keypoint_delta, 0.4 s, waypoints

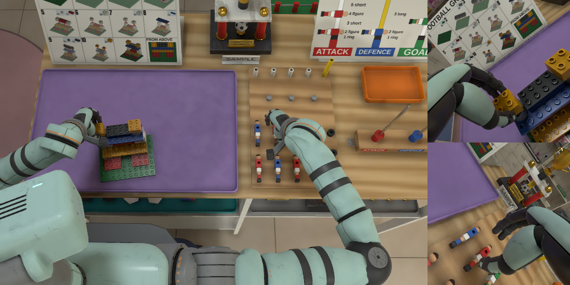R 168 1026 413, 0 100 0, -29 0 96, 39, tips 13 13 104, 20 65 105, 5 65 105. L -311 1006 412, 13 99 3, 14 1 -99, 26, tips 13 -19 104, 20 -58 106, 6 -58 105. Base. Camera 1949, 0 94 35, 100 0 0

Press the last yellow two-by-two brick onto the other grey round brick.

R500500500501500495498500504t500499500i500501500m500500500 L501505501499499515504499485t502481495i499511497m500509497 B500500500
